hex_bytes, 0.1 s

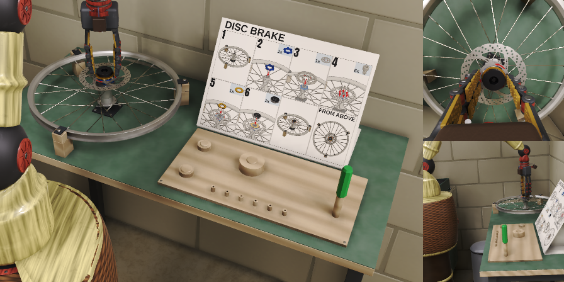R -253 835 1332, 0 100 0, -100 0 -10, 52. Base. Camera 969, 3 63 78, 100 -4 0

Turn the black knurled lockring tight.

8008008007FF7F569D9BD800800800
